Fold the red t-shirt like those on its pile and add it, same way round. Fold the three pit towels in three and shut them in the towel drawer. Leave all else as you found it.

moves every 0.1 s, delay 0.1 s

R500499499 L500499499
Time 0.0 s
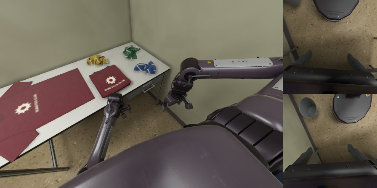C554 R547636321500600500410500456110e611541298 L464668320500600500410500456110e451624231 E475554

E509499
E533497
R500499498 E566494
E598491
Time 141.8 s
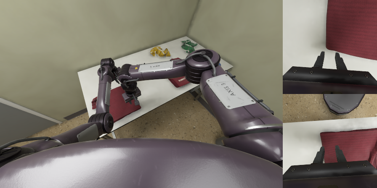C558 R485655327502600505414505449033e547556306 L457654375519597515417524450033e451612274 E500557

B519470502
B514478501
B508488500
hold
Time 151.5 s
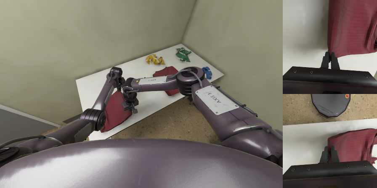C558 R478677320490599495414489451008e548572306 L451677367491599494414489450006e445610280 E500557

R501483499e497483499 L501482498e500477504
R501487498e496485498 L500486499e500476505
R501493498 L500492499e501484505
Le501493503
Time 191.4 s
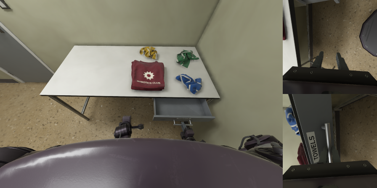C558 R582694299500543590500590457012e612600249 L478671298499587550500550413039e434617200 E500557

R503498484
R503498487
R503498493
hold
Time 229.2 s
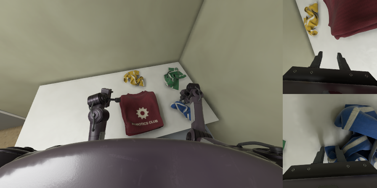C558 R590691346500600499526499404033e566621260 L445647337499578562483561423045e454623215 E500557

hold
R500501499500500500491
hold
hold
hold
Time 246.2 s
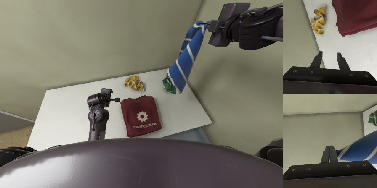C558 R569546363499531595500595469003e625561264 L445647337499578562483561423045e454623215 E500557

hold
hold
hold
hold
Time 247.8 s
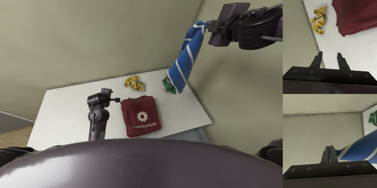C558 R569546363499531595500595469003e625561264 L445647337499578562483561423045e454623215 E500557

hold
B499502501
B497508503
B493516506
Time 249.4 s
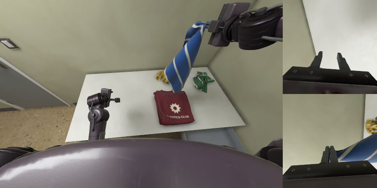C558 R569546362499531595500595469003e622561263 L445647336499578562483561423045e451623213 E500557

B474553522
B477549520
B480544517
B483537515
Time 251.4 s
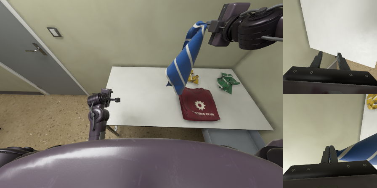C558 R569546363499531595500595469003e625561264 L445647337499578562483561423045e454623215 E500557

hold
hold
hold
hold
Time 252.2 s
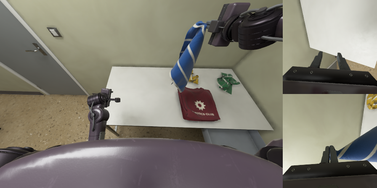C558 R569546363499531595500595469003e625561264 L445647337499578562483561423045e453623215 E500557

Le474501500
Le475500501
R496500499 L499500499501500499500e481500501
R485502500e493501514 L501500498503499497500e501499497
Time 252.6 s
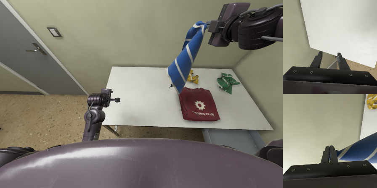C558 R569546363499531595500595469003e625561264 L445647337499578562483561423045e440623214 E500557

R474504501e490497523 L502500498504499495500
R470505501e489492524 L503500498505499494500
R469505501e488489524 L502500498506498494500
R469505501e488487523 L502500498506498494500
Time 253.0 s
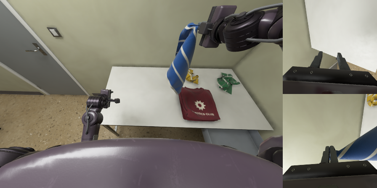C558 R559548364499531595500595469003e620558274 L446647336504574567489567426045e449622209 E500557

R469505501e486486523 L502500497505498494500
R469505501e484484523 L502500497505498493500e511497495
R469506501e483482522 L502500498505498494500
R469506501e481480522 L502500498505498494500e500497494
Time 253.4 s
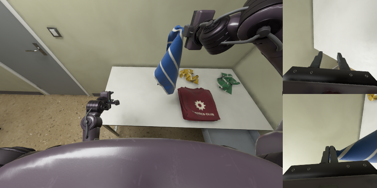C558 R546551365499530595500595470003e613551284 L448647336508568573498573432045e455620206 E500557

R469506501e480476520 L502500498506498494500e497498494
R469505500e479472518 L502501497506499494500e496498493
R470505500500500499500e477470516 L502500497505499494500e495497494
R470505501e475470514 L502500497505498494500e494497494
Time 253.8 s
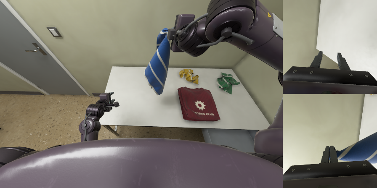C558 R533554366499530595500595470003e604539292 L449647335512561579507578438045e454618202 E500557

R473505501e477474511 L502500498505498494500
R484503499e485486506 L501500498503499496500e497500498
hold
hold
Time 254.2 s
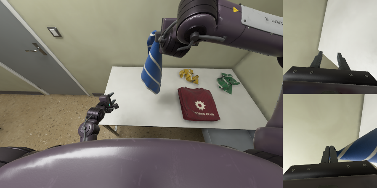C558 R524556367499530595500595470003e598531295 L450648335514556582514581443045e453618200 E500557

hold
hold
L500499499
R500499498
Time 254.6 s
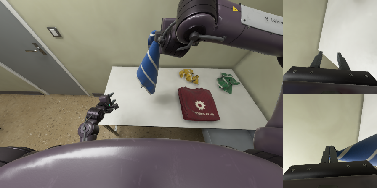C558 R524556367499531595500595469003e597531295 L450648335514556582514581443045e452618200 E500557

hold
hold
hold
hold
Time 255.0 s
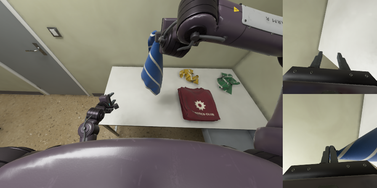C558 R524556366499531595500595469003e598532295 L450648335514556582514581443045e453618200 E500557

hold
hold
hold
hold
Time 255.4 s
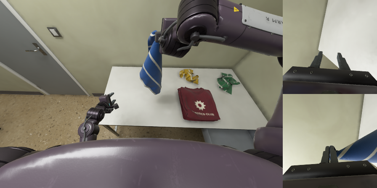C558 R524556366499531595500595469003e598532295 L450648335514556582514581443045e453618200 E500557

hold
hold
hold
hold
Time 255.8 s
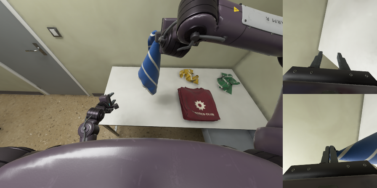C558 R524556366499531595500595469003e598532295 L450648335514556582514581443045e453618200 E500557

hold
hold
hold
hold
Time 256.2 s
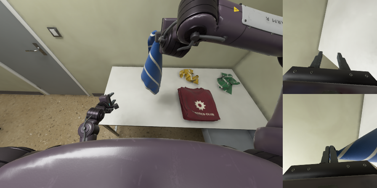C558 R524556366499531595500595469003e598532295 L450648335514556582514581443045e453618200 E500557

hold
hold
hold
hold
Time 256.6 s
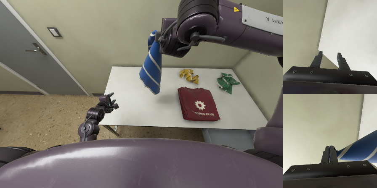C558 R524556366499531595500595469003e598532295 L450648335514556582514581443045e453618200 E500557

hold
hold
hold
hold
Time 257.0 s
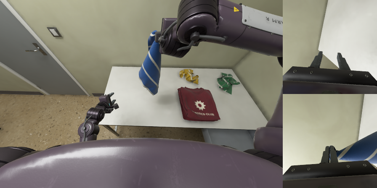C558 R524556366499531595500595469003e598532295 L450648335514556582514581443045e453618200 E500557

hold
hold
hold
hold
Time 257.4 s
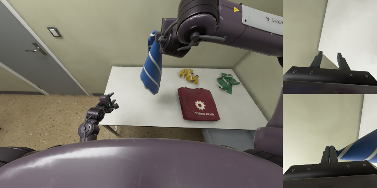C558 R524556366499531595500595469003e598532295 L450648335514556582514581443045e453618200 E500557

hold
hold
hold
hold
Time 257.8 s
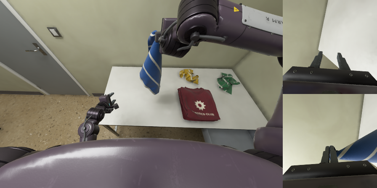C558 R524556366499531595500595469003e598532295 L450648335514556582514581443045e453618200 E500557

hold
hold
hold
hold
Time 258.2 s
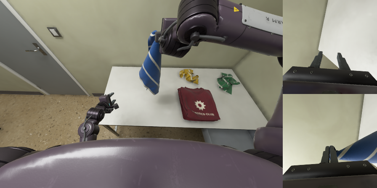C558 R524556366499531595500595469003e598532295 L450648335514556582514581443045e453618200 E500557

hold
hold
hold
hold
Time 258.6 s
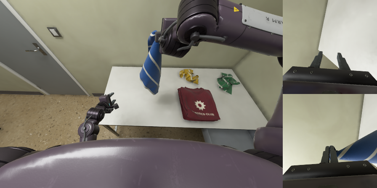C558 R524556366499531595500595469003e598532295 L450648335514556582514581443045e453618200 E500557

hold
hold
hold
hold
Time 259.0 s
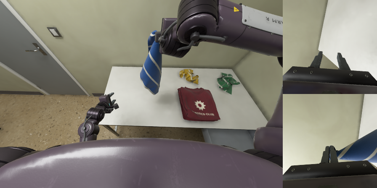C558 R524556366499531595500595469003e598532295 L450648335514556582514581443045e453618200 E500557

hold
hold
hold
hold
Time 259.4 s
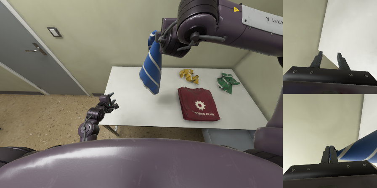C558 R524556366499531595500595469003e598532295 L450648335514556582514581443045e453618200 E500557

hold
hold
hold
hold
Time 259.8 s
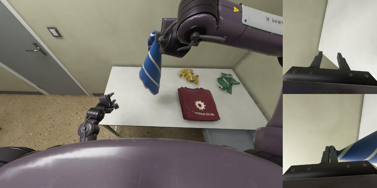C558 R524556366499531595500595469003e598532295 L450648335514556582514581443045e453618200 E500557

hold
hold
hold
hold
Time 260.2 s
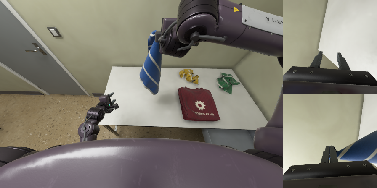C558 R524556366499531595500595469003e598532295 L450648335514556582514581443045e453618200 E500557

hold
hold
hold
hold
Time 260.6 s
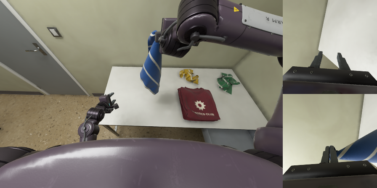C558 R524556366499531595500595469003e598532295 L450648335514556582514581443045e453618200 E500557

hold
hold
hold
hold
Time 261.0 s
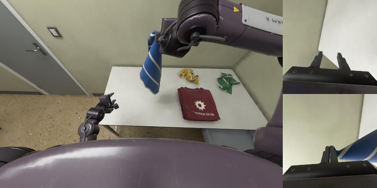C558 R524556366499531595500595469003e598532295 L450648335514556582514581443045e453618200 E500557

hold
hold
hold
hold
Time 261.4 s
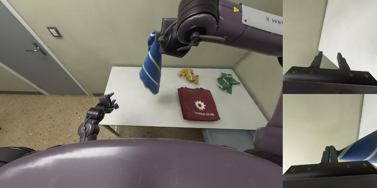C558 R524556366499531595500595469003e598532295 L450648335514556582514581443045e453618200 E500557

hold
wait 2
R499499498500496500500e513500491 L499498501503503504500
R499499498500491500500 L499496503506506507500
R499499498500489500500 L500495504506506508500
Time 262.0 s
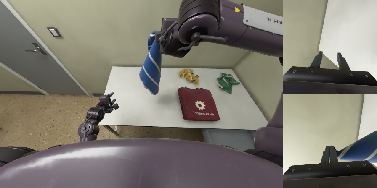C558 R524556366495531595502595469003e603532291 L450647335515554583509583445045e451618200 E500557

R499499497500489500500 L500495504506506509500
R499499498500489500500 L500495504507507509500
R497499498500489500500 L499495503507507508500
R497499498500489500500 L498495503507506508500
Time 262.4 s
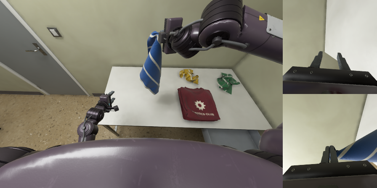C558 R524556366482531593506595469003e610536286 L450645337516548586494588452045e447618200 E500557

R497499498501489500500 L499496503506506508500
R498499497501489500500 L500496503506507508500
R499499497500490500500 L500495504507507508500
R499499498500490501500 L499495503507506508500
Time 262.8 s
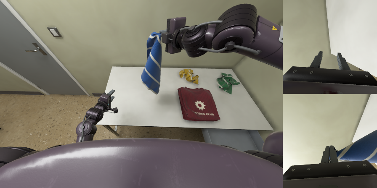C558 R523556366466531589512595471003e619541277 L450643340520541589476590464045e441619201 E500557

R498499498500489501500 L499495503506506508500
R498499497500489500500 L499496503506507508500
R498499497500490500500 L499495503507507508500
R498499497500490500500 L499495503507506509500
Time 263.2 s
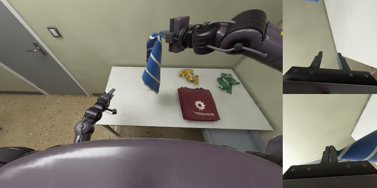C558 R522556366452531582516595473003e622544272 L450642341524535590462589476045e436619202 E500557

R499499497500490500500 L499496503507506509500
R499499497501490500500 L499496503506507508500
R499499497501489500500 L499495503506507508500
R498499497500489500500 L499495503507506508500
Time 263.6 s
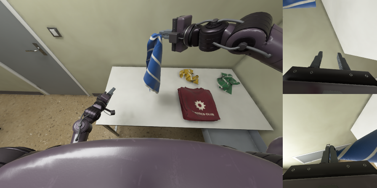C558 R522556365440531574519595476003e624546268 L449640343529530591448585489045e430619204 E500557

R498499497500490500500 L500496503507506508500
R499500497500490500500e500498499 L500496503506507508500
R499500497500490500500 L500495502506507508500
R498499498500490499500 L502495500507506508500
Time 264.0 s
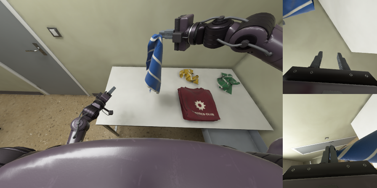C558 R522556364429531563523595480003e624546267 L450638345535525590437578503045e425618206 E500557

R496499497499489499500 L505496498507506508500
R496499497499489499500 L507496497506507508500
R497499498500490498500 L507496496506507509500
R497499498500490498500 L507496496506506509500
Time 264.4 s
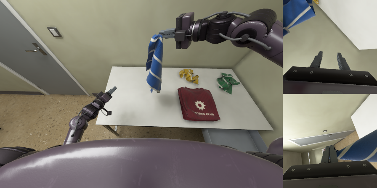C558 R521556364420532551527595483003e623545270 L452636345541521589429568517045e421617207 E500557

R497499497500490499500 L507496496507506508500
R497499498500490499500 L507496496507507508500
R497499498500490498500 L507496496506507508500
R497499498500490498500 L507496497506507508500
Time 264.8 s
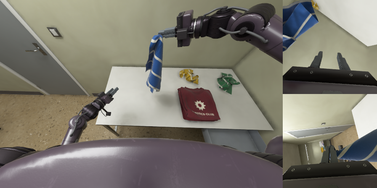C558 R520556363414534539531594487003e622545272 L455635344546518587423557529045e418616208 E500557

R497500497499490498500 L506495496507507508500
R497499497499490499500 L506496496507506508500
R497499497500489499500 L507496496506506508500
R498499497500489498500 L507496496506507508500
